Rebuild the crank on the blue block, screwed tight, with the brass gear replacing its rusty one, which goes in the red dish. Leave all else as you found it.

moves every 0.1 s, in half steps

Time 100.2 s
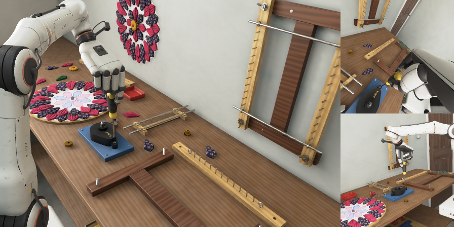C530 R458621483506600499574495433013t524543676i522589678m509564589r486562579l469559572e420564399

R500498498
hold
hold
R500500498
R501502496
R501506496
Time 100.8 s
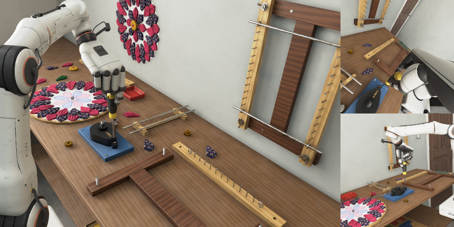C530 R458621483505600498574495433013t524543676i522589678m509564589r486562579l469559572e420564399

R502506498
R500508498
R500508498502498500500
R501506496502472500500
R501502496502440500500
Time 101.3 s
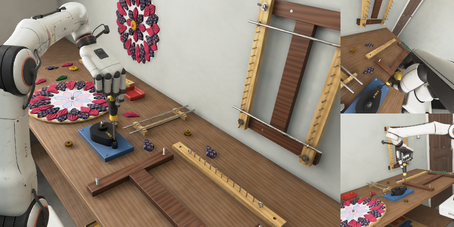C530 R458623483506600499579495440013t524543676i522589678m509564589r486562579l469559572e419563396

R499504496502422500500
R500504498502414500500
R500504498502410500500
R500504498504406501500
R502506498504406501500
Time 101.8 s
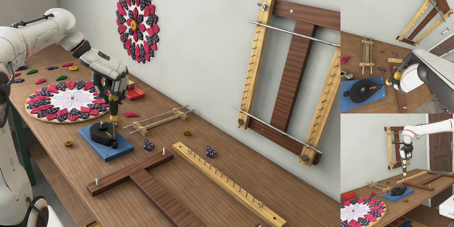C530 R459623483504600502599496515013t524543676i522589678m509564589r486562579l469559572e418561369

R502504498504414501500
R500506498504426501500
R503506496504434501500
R503504496504448501500
R502504498504470501500
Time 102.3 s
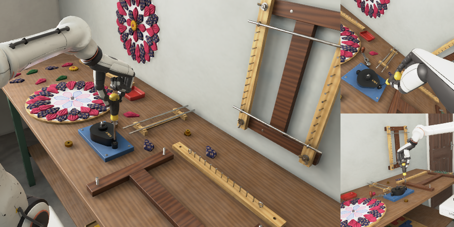C530 R459624484502600504570496571013t524543676i522589678m509564589r486562579l469559572e412564353

R502504498
hold
hold
hold
R500498498500506500500
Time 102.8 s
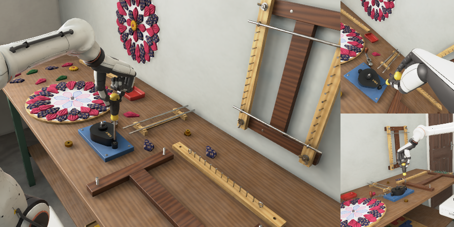C530 R459624484501600506564495576013t524543676i522589678m509564589r486562579l469559572e411564352

R500492498500510500500
R500486500500512500500
R500482498500512500500
R500484498500518500500
R498490498498530500500
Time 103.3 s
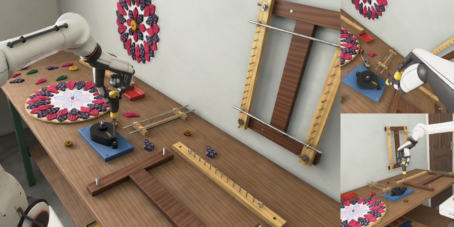C530 R459620483501600506574495568013t524543676i522589678m509564589r486562579l469559572e413564353

R498492498498554500500
R498490500498578500500
R498494500498588500500
R498502500496588499500
R498506500496588501500
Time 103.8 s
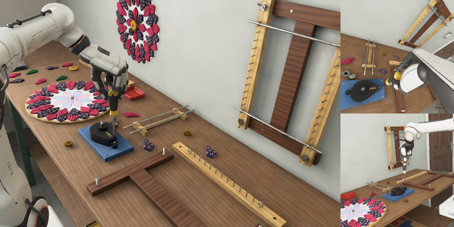C530 R459619483505600505600495506013t524543676i522589678m509564589r486562579l469559572e418561370

R498508500496590501500
R498508500496588501500
R498508500496582501500
R500508500496558501500
R502506500496530501500
